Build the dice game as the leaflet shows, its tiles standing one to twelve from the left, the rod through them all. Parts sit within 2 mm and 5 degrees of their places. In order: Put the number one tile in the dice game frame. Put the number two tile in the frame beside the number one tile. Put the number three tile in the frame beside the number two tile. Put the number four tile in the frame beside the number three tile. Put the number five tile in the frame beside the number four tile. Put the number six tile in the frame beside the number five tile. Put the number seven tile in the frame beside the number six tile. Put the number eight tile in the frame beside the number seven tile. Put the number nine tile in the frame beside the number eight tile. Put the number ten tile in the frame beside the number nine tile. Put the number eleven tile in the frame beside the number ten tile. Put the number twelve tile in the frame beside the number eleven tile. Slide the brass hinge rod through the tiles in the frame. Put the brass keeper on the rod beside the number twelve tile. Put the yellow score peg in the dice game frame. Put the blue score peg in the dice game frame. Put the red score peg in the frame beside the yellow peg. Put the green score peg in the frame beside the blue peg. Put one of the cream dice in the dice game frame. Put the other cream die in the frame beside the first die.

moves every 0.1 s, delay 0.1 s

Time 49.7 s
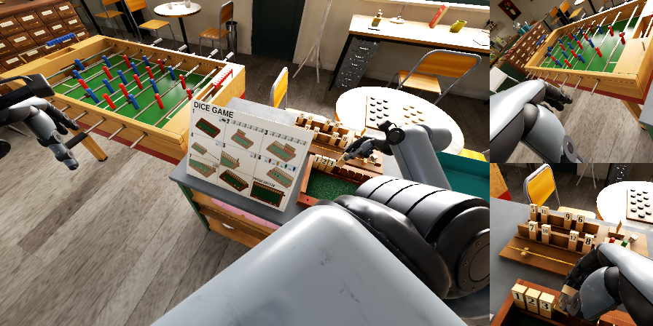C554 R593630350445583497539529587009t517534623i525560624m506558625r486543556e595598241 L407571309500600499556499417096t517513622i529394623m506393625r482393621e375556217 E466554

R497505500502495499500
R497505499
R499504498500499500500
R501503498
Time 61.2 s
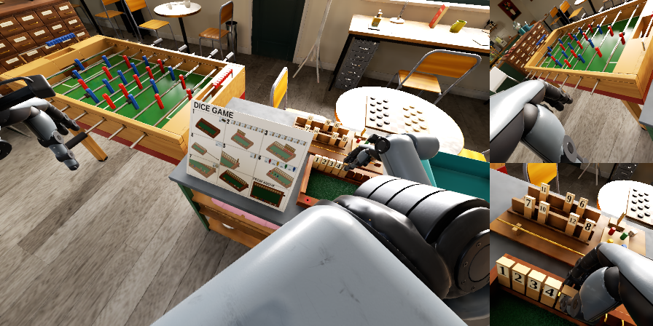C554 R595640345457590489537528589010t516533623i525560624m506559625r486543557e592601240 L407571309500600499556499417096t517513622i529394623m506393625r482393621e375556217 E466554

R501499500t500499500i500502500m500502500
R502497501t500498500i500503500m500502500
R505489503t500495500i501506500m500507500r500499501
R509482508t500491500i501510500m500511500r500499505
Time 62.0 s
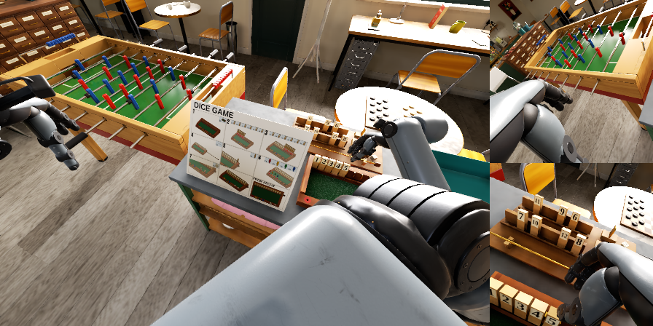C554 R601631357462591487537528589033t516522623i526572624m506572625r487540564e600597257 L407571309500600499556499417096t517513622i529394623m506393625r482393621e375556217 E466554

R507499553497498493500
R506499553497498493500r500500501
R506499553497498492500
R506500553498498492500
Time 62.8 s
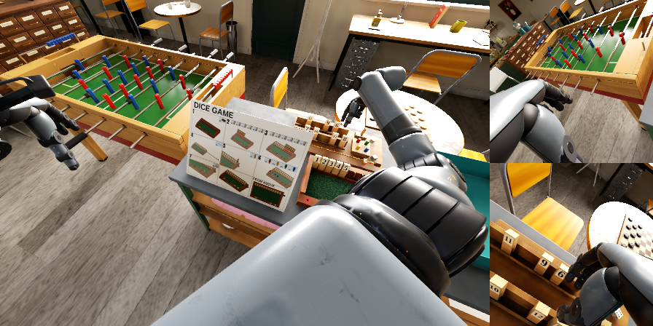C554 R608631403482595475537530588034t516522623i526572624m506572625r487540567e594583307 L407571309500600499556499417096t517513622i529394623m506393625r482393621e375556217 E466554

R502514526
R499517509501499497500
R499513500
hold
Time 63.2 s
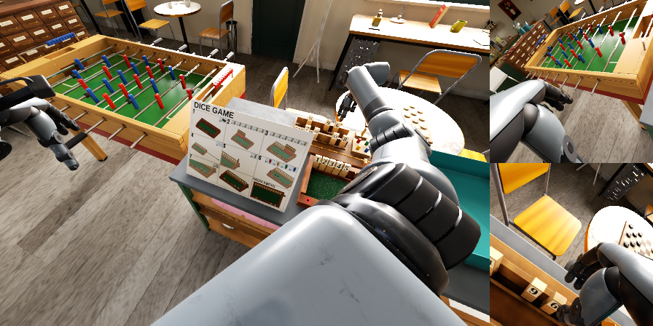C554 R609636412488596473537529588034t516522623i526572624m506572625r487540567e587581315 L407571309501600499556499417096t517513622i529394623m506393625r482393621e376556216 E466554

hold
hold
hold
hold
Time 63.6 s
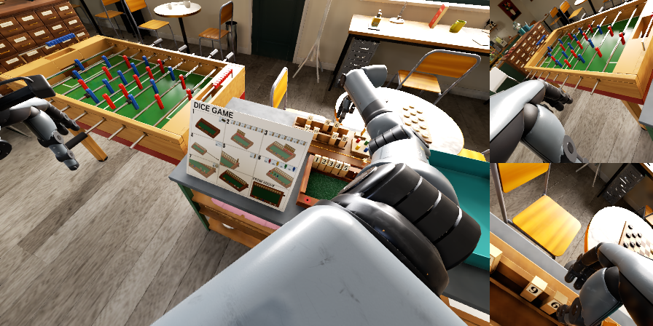C554 R609637412488596474537529588034t516522623i526572624m506572625r487540567e587581315 L407571309500600499556499417096t517513622i529394623m506393625r482393621e375556217 E466554

R499506498t501505500i500496500m500494499
R498511496
R498513495499501499500i500496500m500495500
R498511496t500504500i500496500m500496500
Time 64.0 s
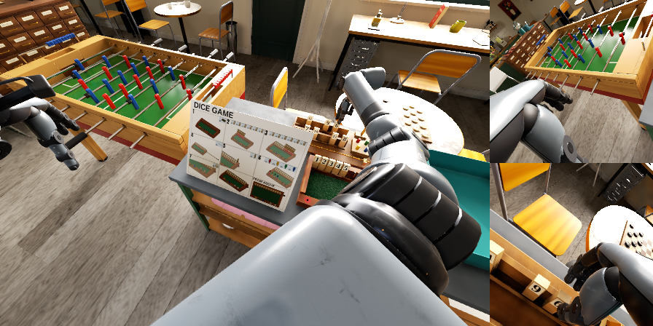C554 R609639411488596474537529588027t517525623i526569624m506568624r487540567e587583314 L407571309500600499556499417096t517513622i529394623m506393625r482393621e375556217 E466554

R498509497i500496500m500496500
R499506498t500503500i500496500m500495500
Rt500504500i500496500m500495500
Rt500504500i500496500m500495500
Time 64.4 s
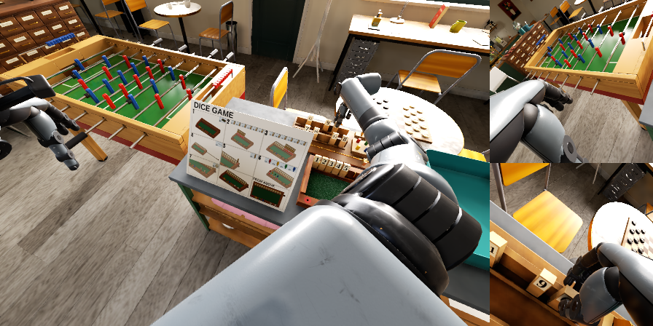C554 R608643410489596473538529588018t517529623i525565624m506563624r487540567e587585313 L407571309501600499556499417096t517513622i529394623m506393625r482393621e375556217 E466554

Rt500504500i500496500m500496500
Rt500499500i500496500m500500499
Rt500503499i500499500m500498499
Rt501510497i500498499m500495498r500500498
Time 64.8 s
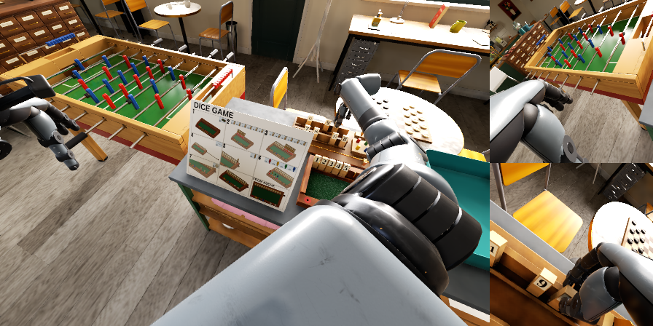C554 R608643410489596473538529588012t517531624i525560625m506560624r487540567e587585313 L407571309501600499556499417096t517513622i529394623m506393625r482393621e375556217 E466554

Rt502517495i500495498m500492497r500500497
Rt502518494i499493497m500491496
R500498501r500500497
R501490504m500491496r500500497
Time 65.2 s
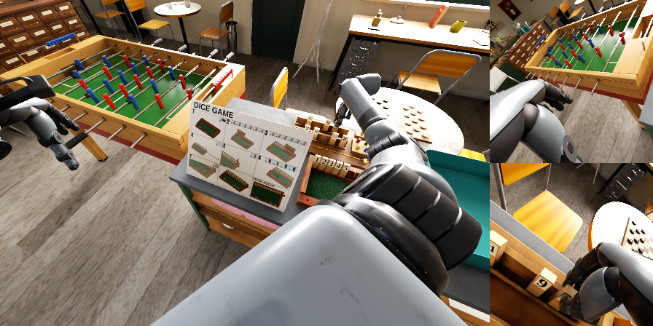C554 R608643410489596473538529588009t517533623i525559624m506559624r487540564e587585313 L407571309501600499556499417096t517513622i529394623m506393625r482393621e375556217 E466554

R503478507r500500497
R505465507500500501500i499493498r500500497
R505458502
R502467482501500502500r500501497e520501479
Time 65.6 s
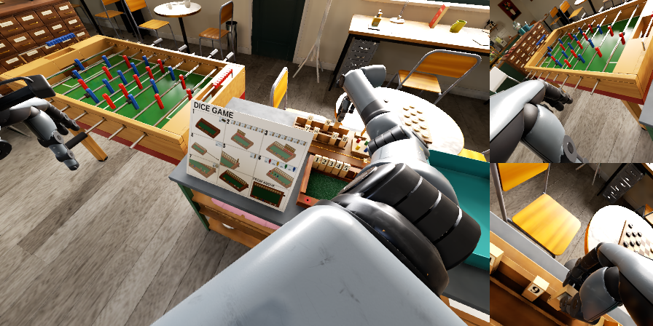C554 R610632412488596473538529588009t517534623i525560624m506559624r487540560e588579315 L407571309500600499556499417096t517513622i529394623m506393625r482393621e375556217 E466554

R500481459501501503500e530517455
R500491446501501503500e529522444
R499495444501501504500i499492497r500501499
R498497444501501504500
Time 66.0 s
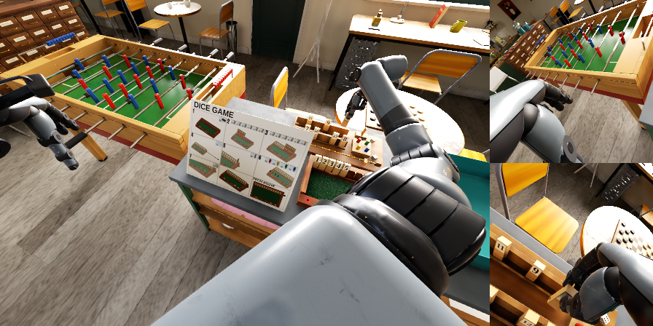C554 R609624395485596476538528588009t517534623i525560624m506559624r487541557e600587293 L407571309500600499556499417096t517513622i529394623m506393625r482393621e375556217 E466554

R497498445501501504500
R497498445501501504500
R498498444500501504500
R498498444500501504500
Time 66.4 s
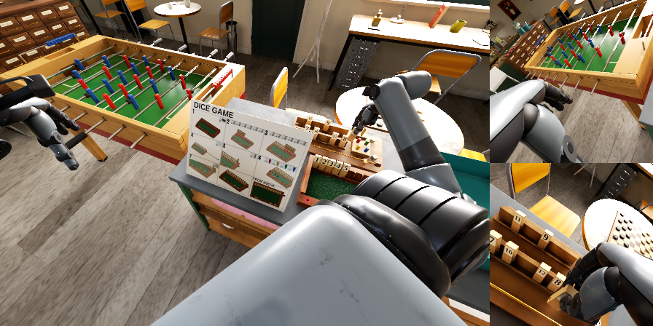C554 R608623374480596479538528588009t517534623i525559624m506559624r487542557e602593275 L407571309501600499556499417096t517513622i529394623m506393625r482393621e375556217 E466554

R497500445500501504500
R496506450500501503500
R495512458500500503500
R495517476500500502500
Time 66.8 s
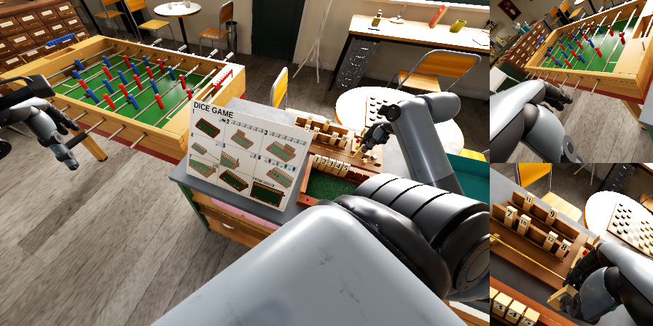C554 R606624349475595481538528588009t517534623i525559624m506559624r487542557e597599249 L407571309501600499556499417096t517513622i529394623m506393625r482393621e375556217 E466554

R496519493
R498513500
hold
hold
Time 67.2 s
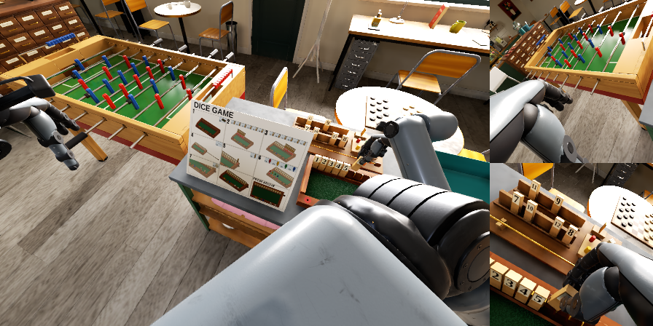C554 R604630346474595481537528588009t517534623i525559624m506559624r487542557e596600246 L407571309500600499556499417096t517513622i529394623m506393625r482393621e375556217 E466554

hold
hold
hold
R499503500501497501500
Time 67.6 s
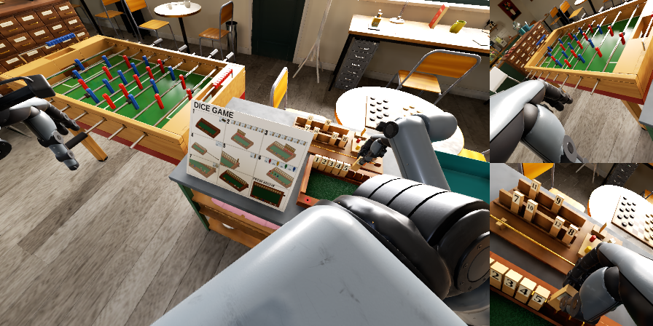C554 R604630346474595481537529588009t517534623i525559624m506559624r487542557e596600246 L407571309501600499556499417096t517513622i529394623m506393625r482393621e375556217 E466554

R498506499502494501500
R498506498502496501500
R499505498501499500500
R501503498
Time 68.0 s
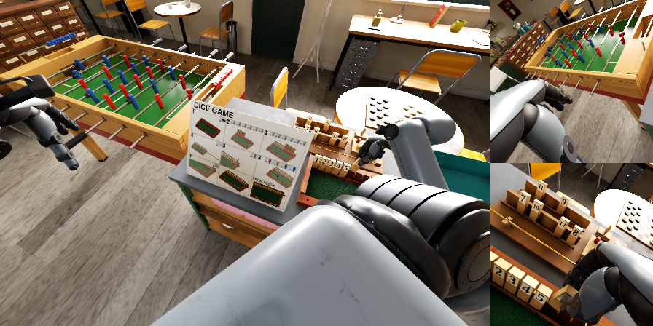C554 R604632345474595481532527591009t517534623i525559624m506559624r487542557e594601245 L407571309500600499556499417096t517513622i529394623m506393625r482393621e375556217 E466554

R502501499499499498500
R499500500498498495500
R495501501497497491500
R494502502496496490500
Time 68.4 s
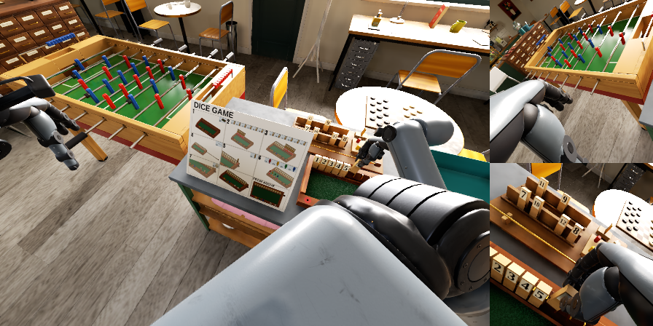C554 R604633345480596479532527591009t517534623i525559624m506559624r487542557e596600245 L407571309500600499556499417096t517513622i529394623m506393625r482393621e375556217 E466554

R494503501496496492500
R495505499498498496500
R497508498
R498511497
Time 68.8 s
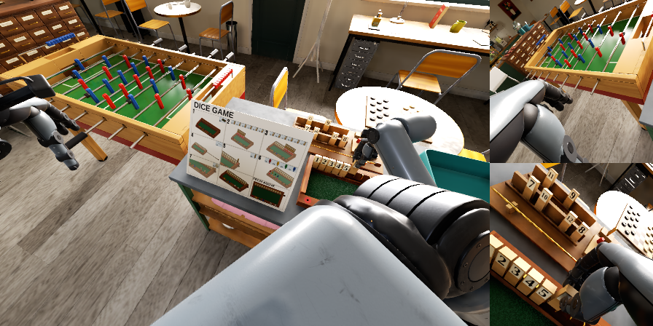C554 R602635345490596474530528591009t517534623i525559624m506558624r487542557e596599245 L407571309501600499556499417096t517513622i529394623m506393625r482393621e375556217 E466554

R498512496
R498510496e499499494
R498507497t501516495r500501499
R499504499
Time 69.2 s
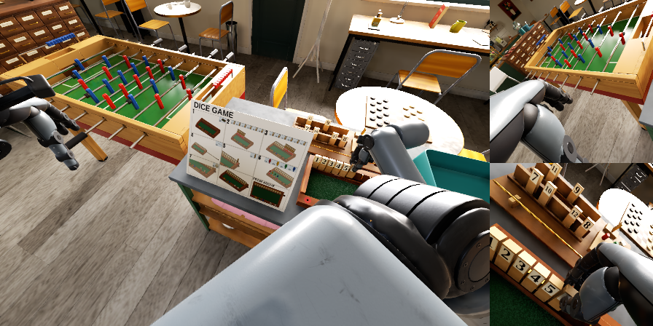C554 R601639343489596474530528591009t517534623i525559624m506558624r487542557e596599243 L407571309501600499556499417096t517513622i529394623m506393625r482393621e375556217 E466554

R500501500
hold
hold
R500499500t500508498i500496499m500496499
Rt500500499i500499500m500499500
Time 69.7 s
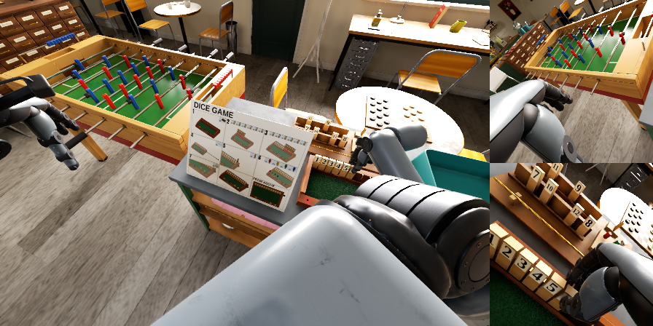C554 R601640343489596474530528591009t517534623i525559624m506558624r486543556e595599243 L407571309500600499556499417096t517513622i529394623m506393625r482393621e375556217 E466554

R500499500t500499500i500501500m500501500
R500499500t500499500i500502500m500502500
R500498500t500499500i500503500m500503500
R500496501t500498500i500503500m500503500
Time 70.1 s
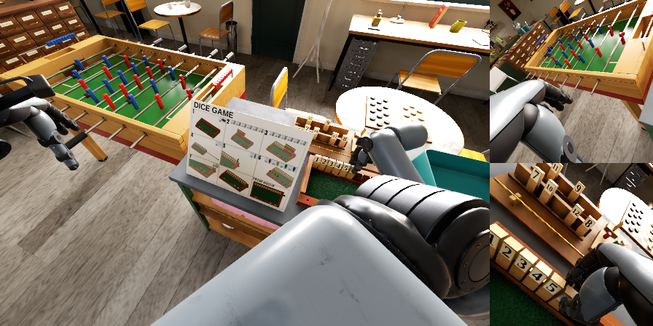C554 R601640343489596474530528591013t517531623i525561624m506560625r486543556e596599243 L407571309500600499556499417096t517513622i529394623m506393625r482393621e375556217 E466554

R500489505t500492500i501508500m500509500r500499504
R500482510t500491500i501509500m500510500r500497506
R495480523501501502500r500497507
R490483535501503503500r500499506
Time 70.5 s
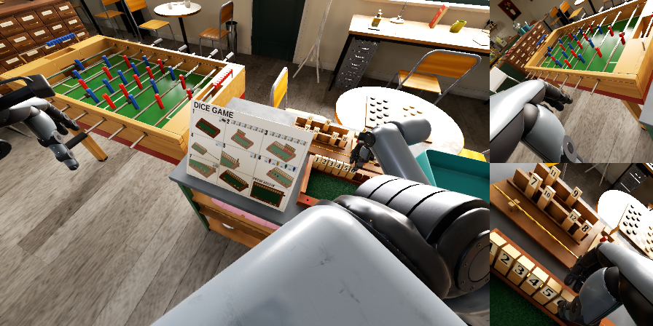C554 R601634347489596475531528591030t517524623i526570624m506570625r487540561e598599249 L407571309500600499556499417096t517513622i529394623m506393625r482393621e375556217 E466554

R485490544501504504500r500500504
R482497547501504505500r500501503
R481499548502503505500
R481499548502503505500r500500501
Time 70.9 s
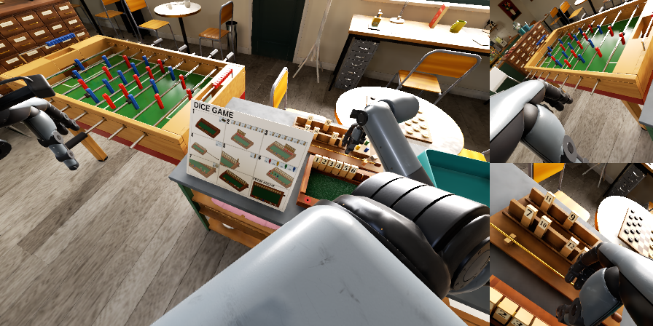C554 R594630366481595477533529590034t517522623i526572624m506572625r487540566e598600269 L407571309500600499556499417096t517513622i529394623m506393625r482393621e375556217 E466554

R481500547502504505500
R481500547503504505500
R481500548503504505500
R481501547503504504500
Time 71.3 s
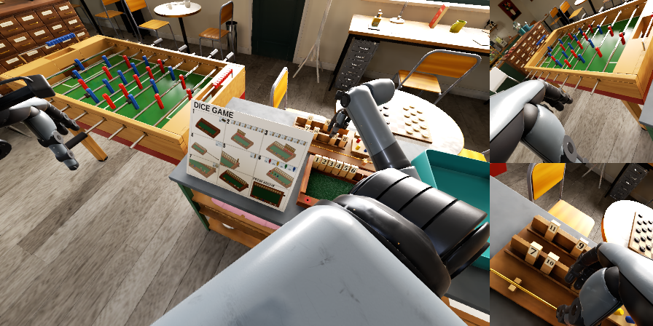C554 R586630384474594480536529589034t517521623i526572624m506572625r487540567e594600284 L407571309500600499556499417096t517513622i529394623m506393625r482393621e375556217 E466554

R480506543502504504500
R480510536502503504500
R484514522502502503500
R490516508
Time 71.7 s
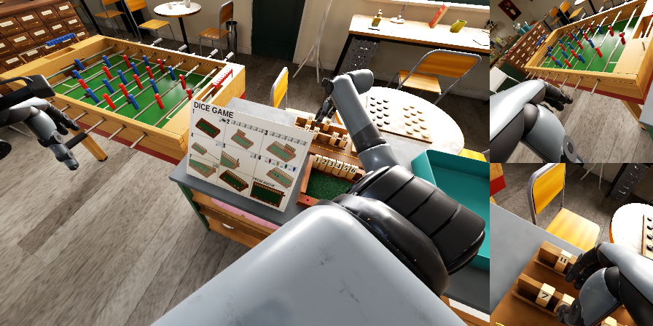C554 R577632404466592484539530587034t517521623i526572624m506572625r487540567e586599301 L407571309500600499556499417096t517513622i529394623m506393625r482393621e375556217 E466554

R495512500
hold
hold
hold
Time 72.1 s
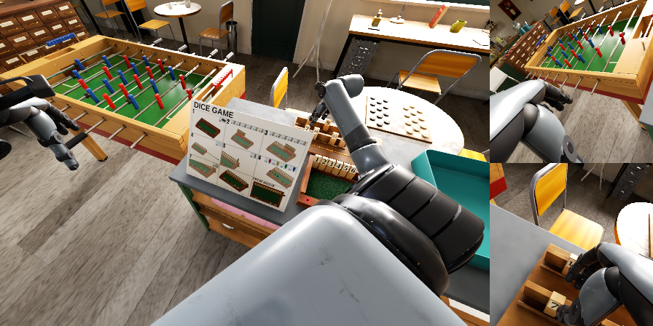C554 R575636405465592485539529587034t517521623i526572624m506572625r487540567e585600301 L407571309500600499556499417096t517513622i529394623m506393625r482393621e375556217 E466554

R497505499t500502500i500499500m500497500
R494510498t500504500i500496500m500495500
R493513497t500504500m500495500
R494513497t500504500i500496500m500495500
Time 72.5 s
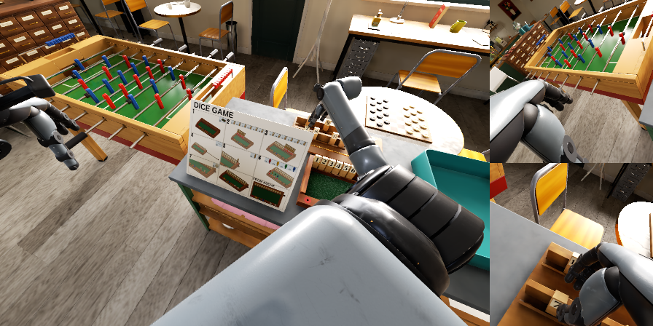C554 R573639405465592485539529588028t517524623i526569624m506568625r487540567e584602300 L407571309500600499556499417096t517513622i529394623m506393625r482393621e375556217 E466554

R496510497t500503500i500496500m500495500
R497505498t500503500m500495500
R498502499t500503500i500496500m500495500
Rt500504500i500496500m500495500
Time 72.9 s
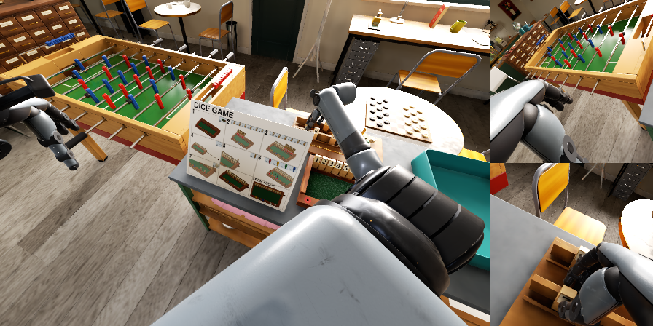C554 R571643404465592485539529587019t517528623i525565624m506562625r487540567e583603299 L407571309501600499556499417096t517513622i529394623m506393625r482393621e375556217 E466554

Rt500504500i500496500m500496500
Rt500504500i500496500
Rt500499500i500496500m500499499
Rt500502500i500500499m500497499
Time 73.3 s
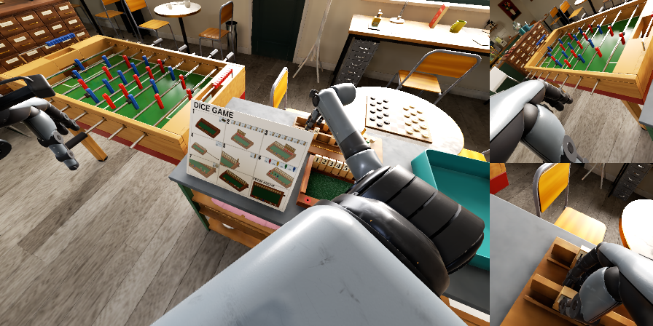C554 R571643404465592485539529587012t517531624i525560624m506559625r487540567e583603299 L407571309500600499556499417096t517513622i529394623m506393625r482393621e375556217 E466554

Rt501509498i500498499m500494498r500500498
Rt502517495i500495498m500492497r500500497
Rt502518494i499494498m500491496r500500497
Rt502518494i499493498m500489495r500500497
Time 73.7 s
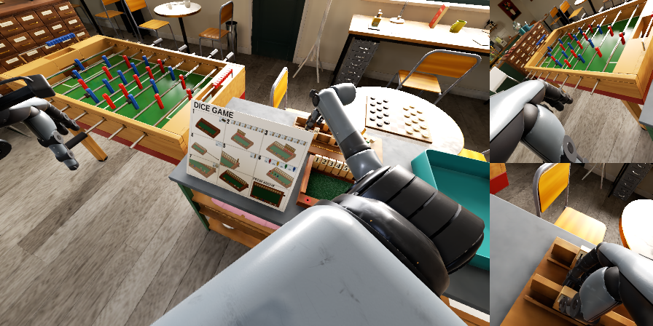C554 R571643404465592485539529588009t517533623i525559624m506558625r487540564e583603299 L407571309501600499556499417096t517513622i529394623m506393625r482393621e375556217 E466554

Rt501517494r500500497
Rr500500497
R500498500r500500497
R502490503e504494504
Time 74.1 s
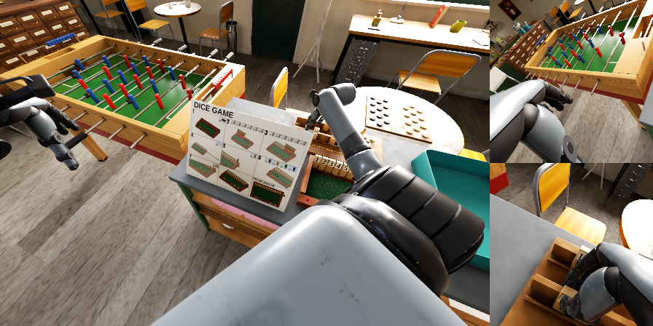C554 R571643404465592485539529588009t517533623i525559624m506558625r487540561e583603299 L407571309500600499556499417096t517513622i529394623m506393625r482393621e375556217 E466554

R503478506r500501497
R506465509
R509458507500500501500
R516463491501500502500i499492497r500501499
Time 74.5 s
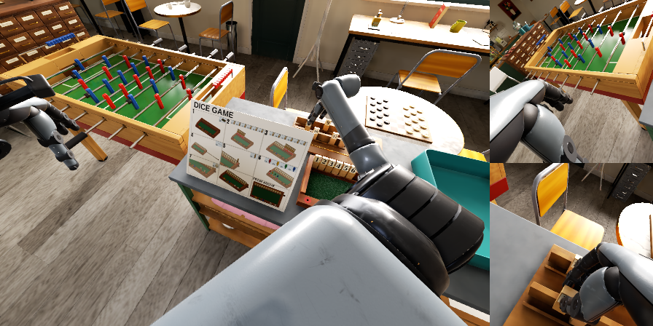C554 R573634406465592485539529587009t517533623i525559624m506558625r487541558e585599302 L407571309500600499556499417096t517513622i529394623m506393625r482393621e375556217 E466554

R523475472501501502500
R527487458501501502500
R528494453501501503500
R528498452501501503500
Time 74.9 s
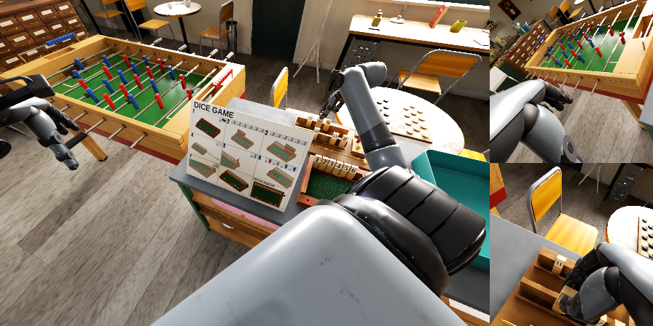C554 R583622394462592487539528588009t517533623i525559624m506558625r487542557e592600289 L407571309501600499556499417096t517513622i529394623m506393625r482393621e375556217 E466554

R527499453500501503500
R527499452500501503500
R527499452501501503500
R527499451501501503500
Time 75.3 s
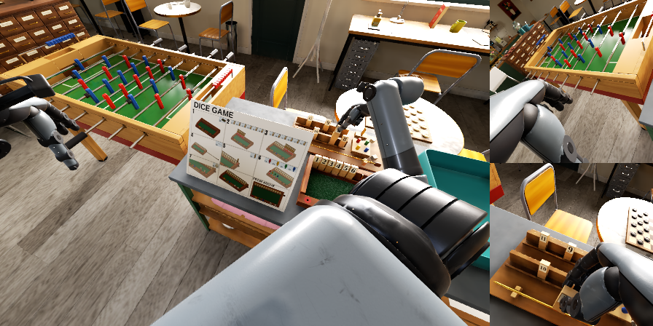C554 R593621376459590489539528588009t517533623i525559624m506558625r487542557e594603275 L407571309501600499556499417096t517513622i529394623m506393625r482393621e375556217 E466554

R527499451500500503500
R527499452500500503500
R526501453501501503500
R522509460501501503500
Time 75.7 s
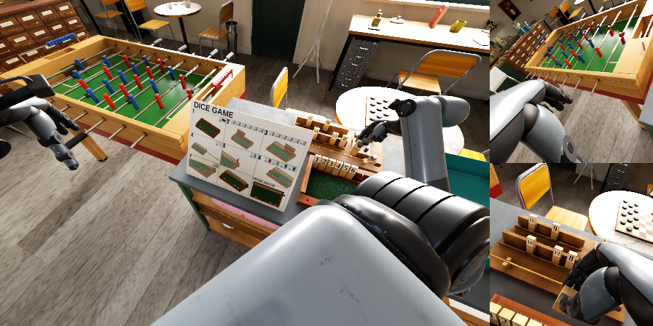C554 R606620353454589492539528588009t517533623i525559624m506558625r487542557e592605253 L407571309501600499556499417096t517513622i529394623m506393625r482393621e375556217 E466554

R516518469
R508522484500500501500
R501519497500500501500
R499512502
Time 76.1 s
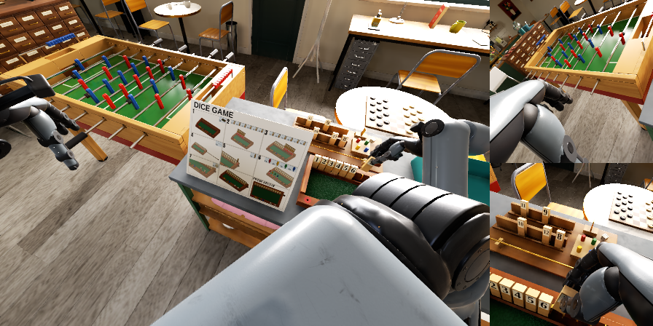C554 R611628342452587493539528588009t517533623i525559624m506558625r487542557e589607246 L407571309501600499556499417096t517513622i529394623m506393625r482393621e375556217 E466554

R499504502499500500500
R500500500
hold
hold
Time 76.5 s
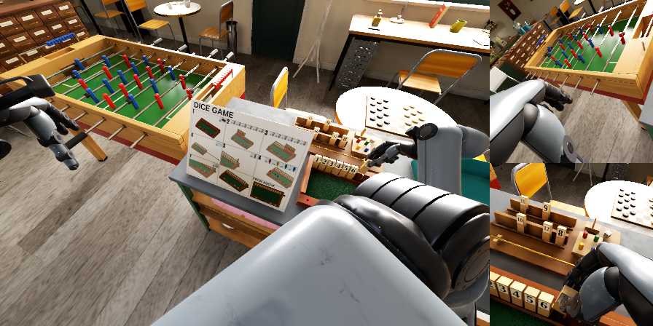C554 R611630343451587492538529588009t517533623i525559624m506558625r487542557e589607246 L407571309501600499556499417096t517513622i529394623m506393625r482393621e375556217 E466554

hold
R499503500502499501500
R499505500503497502500
R499505499
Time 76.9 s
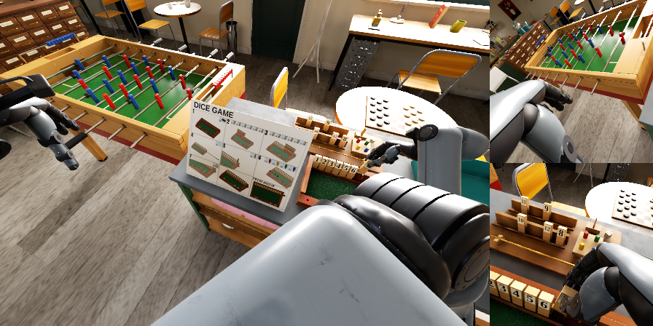C554 R611631343450587493536528589009t517533623i525559624m506558625r487542557e588607246 L407571309501600499556499417096t517513622i529394623m506393625r482393621e375556217 E466554

R499505498501499500500
R500503498
R501501499500499499500
R499500501498498495500
